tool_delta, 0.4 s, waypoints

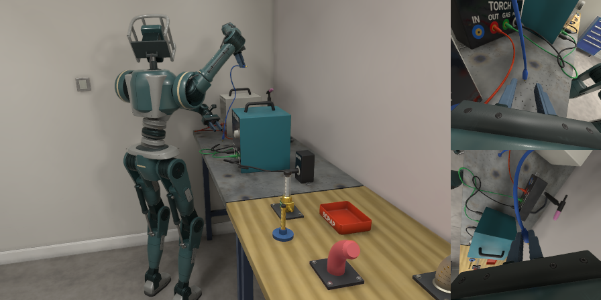R 90 137 2001, 34 93 -14, 61 -11 79, 12. L -68 540 2124, 46 49 -74, -82 -7 -56, 36. Base. Camera 1487, -1 30 95, 100 3 0

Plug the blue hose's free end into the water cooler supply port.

R500500500500500500488 L492498518504507487500 B500500500
